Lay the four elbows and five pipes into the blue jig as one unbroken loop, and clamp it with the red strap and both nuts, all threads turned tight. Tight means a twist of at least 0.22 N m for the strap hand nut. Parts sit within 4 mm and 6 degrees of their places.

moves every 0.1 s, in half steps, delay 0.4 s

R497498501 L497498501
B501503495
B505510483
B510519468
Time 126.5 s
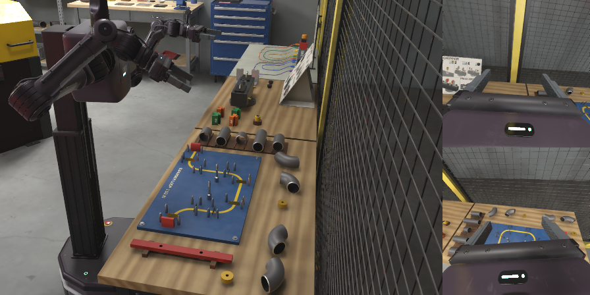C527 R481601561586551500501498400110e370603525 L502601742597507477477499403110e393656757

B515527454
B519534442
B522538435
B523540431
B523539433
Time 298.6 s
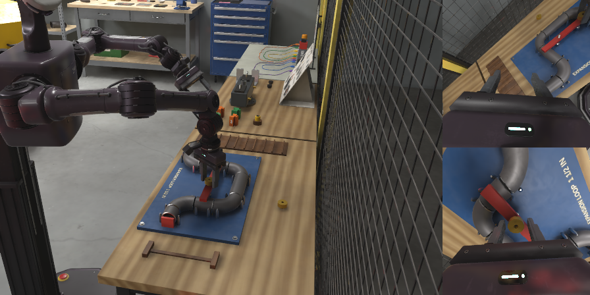C527 R497685551500600501426499567047e450590498 L491644645568564465430542442067e370598687

R499498497501404498500e496484516
R497498497500404500500e499500513
R497498497500404500500e501506509
R497500497500404500500e501504509
R497500497500404500500e502508507
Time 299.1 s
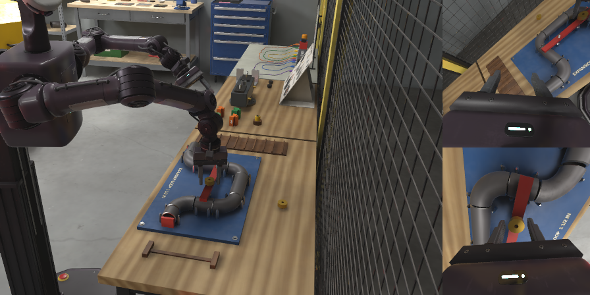C527 R497685551500600501402500482047e449583501 L491644645568564465430542442067e370598687

R499498497500404500500e502510507
R499498497500412500500
R498498499500446500500
R496498499500480500500
hold
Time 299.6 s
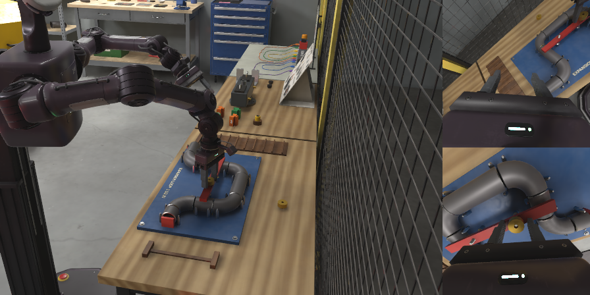C527 R496685551499600500455499411047e449583502 L491644645568564465430542442067e370598687

hold
R497486497
R497470497
R498452499
R499438497
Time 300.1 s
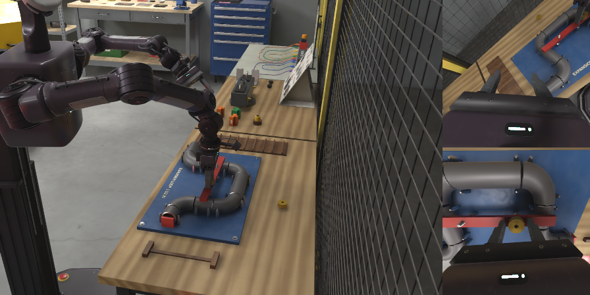C527 R497685551499600499487499401047e448582503 L491644645568564465430542442067e370598687

R497440497
R497452497
R497468497
R499480497
R499490497
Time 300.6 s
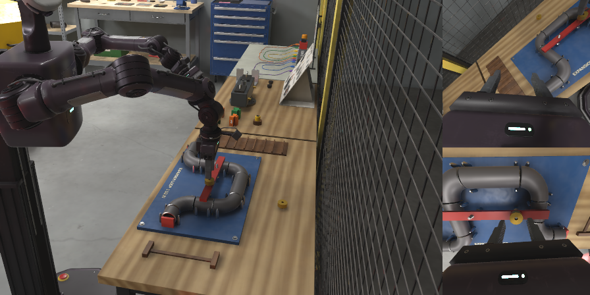C527 R497674551499600499487499401047e447577502 L491644645568564465430542442067e370598687

hold
R496498499
hold
B500500501
B502499507
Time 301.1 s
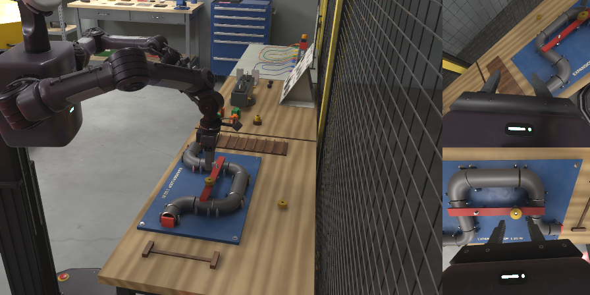C527 R497668551499600499487499401047e446572501 L491644645568564465430542442067e370598687

B505497520
B508495535
B511494548
B514493558
B517492565
B518491570
B518491572
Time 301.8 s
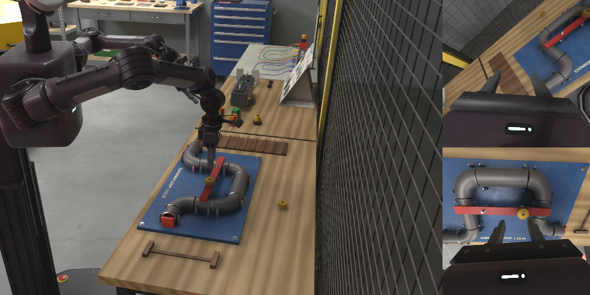C527 R498668558499600499492499400047e450572506 L487643651570564469434542438067e364598687

B517491571
B516492566
B514493559
B512494549
B509495537
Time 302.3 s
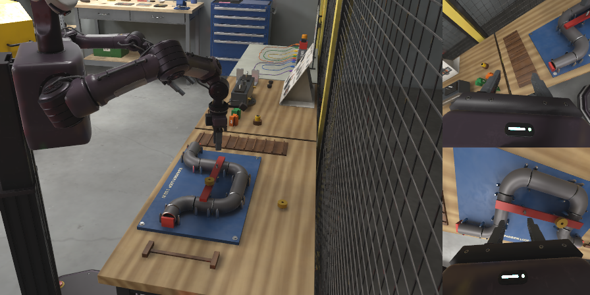C527 R503668591499600499517499402047e469572528 L469644678576564487451542423067e341598682

B505497524
hold
hold
hold
hold
